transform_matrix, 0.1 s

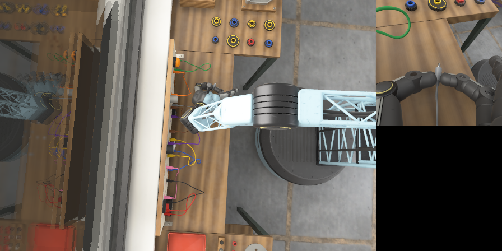R 673 -183 42, -34 -63 -70, -92 39 10, 4, tips 0 -16 158, 30 96 176, 0 11 161, -30 101 174. Base. Camera 792 120 1467, 0 -9 -100, -100 -3 1
matrix: -0.210 -0.916 -0.342 0.673 -0.669 0.390 -0.633 -0.183 0.713 0.096 -0.695 0.042; gripper: 0.004; thumb: 0.000 -0.016 0.158; index: 0.030 0.096 0.176; middle: 0.000 0.011 0.161; ring: -0.030 0.101 0.174
base: 0.000 0.000 0.000

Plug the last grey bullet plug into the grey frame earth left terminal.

matrix: -0.150 -0.952 -0.268 0.672 -0.687 0.295 -0.664 -0.182 0.711 0.085 -0.698 0.047; gripper: 0.000; thumb: 0.000 -0.007 0.153; index: 0.030 0.094 0.177; middle: 0.000 -0.004 0.151; ring: -0.030 0.100 0.175
